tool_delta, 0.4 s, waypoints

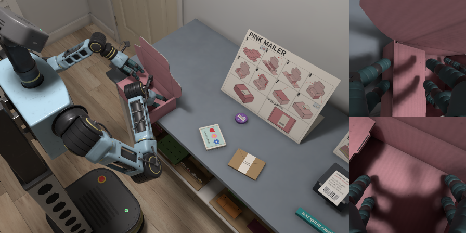R -144 1155 965, 21 85 48, 92 0 -40, 104, tips 19 -60 131, 19 60 131, -19 60 131, -19 -60 131. L -218 1095 1075, 64 76 -9, 53 -53 -67, 49, tips 18 33 131, 19 -32 131, -19 -36 131, -19 32 131. Base. Camera 1981, -3 80 60, 100 4 0

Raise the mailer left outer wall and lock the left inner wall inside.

R497501506500500500501t500500500i500500501m500490502r500512503 L504496518513517508501t500500500i500499500m500503500r500501500 B500500500
